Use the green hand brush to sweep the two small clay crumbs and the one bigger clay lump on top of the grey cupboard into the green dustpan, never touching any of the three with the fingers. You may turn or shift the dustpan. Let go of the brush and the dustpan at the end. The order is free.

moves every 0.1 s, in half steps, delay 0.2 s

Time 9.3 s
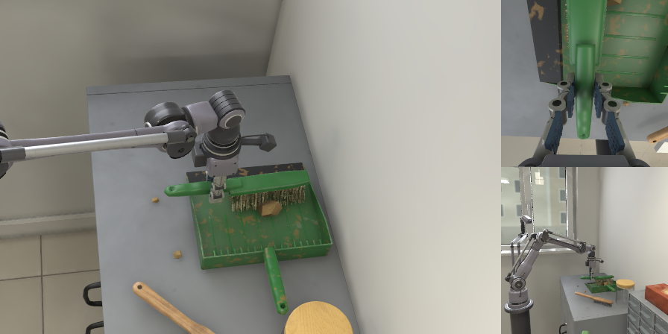C554 R522781435499600500522500402021

R458442485
R429466463
R409482450498502499500
R399490444
R397494443500502500500
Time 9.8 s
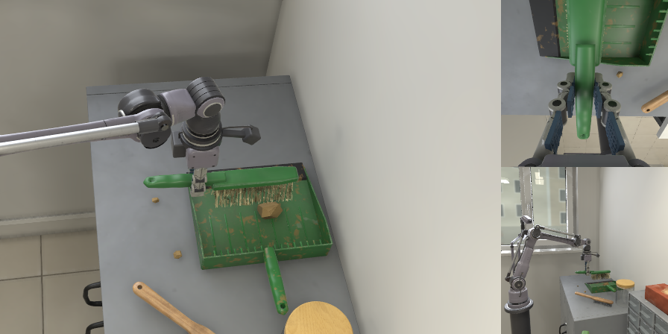C554 R510769429500600500519500402021

R395494442
R393494441
R397496438500502500500
R414502425
R435508414
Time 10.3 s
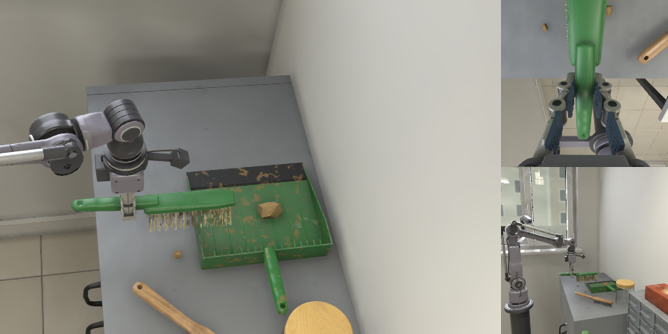C554 R481767413500600500517500401021

R464512423
R487512442
R500506468
hold
hold
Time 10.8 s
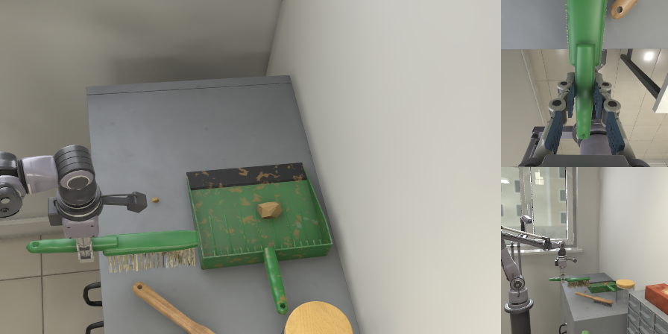C554 R469770394500600501516501401021

hold
hold
hold
R500520500
R501544503
R501558503
